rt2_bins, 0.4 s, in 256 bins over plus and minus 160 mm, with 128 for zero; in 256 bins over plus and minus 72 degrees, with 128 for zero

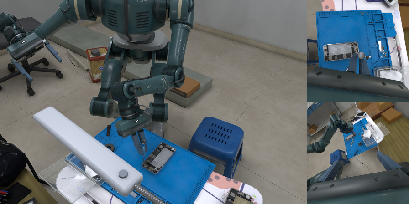R 435 -238 756, 34 72 -60, 78 -57 -24, 110. L 596 138 569, 34 34 -87, 69 -72 -1, 9. Camera 1133 235 1196, -78 -9 -61, -13 99 2

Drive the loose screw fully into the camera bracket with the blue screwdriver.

0 128 128 128 128 128 128 0 130 127 127 128 128 180 255
